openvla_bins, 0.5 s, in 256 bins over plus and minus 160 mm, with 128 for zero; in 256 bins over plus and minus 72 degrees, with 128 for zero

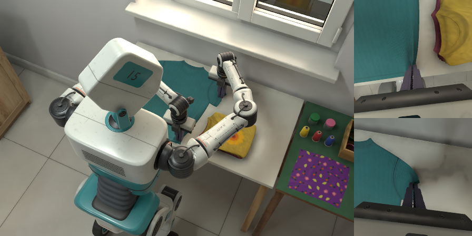R 210 -111 1855, 1 52 85, 91 35 -23, 3. L 12 88 1736, 2 52 85, 91 35 -23, 4. Base. Camera 1541, -1 -52 -85

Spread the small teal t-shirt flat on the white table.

124 115 110 130 133 125 5 126 123 121 125 133 125 5 128 128 128
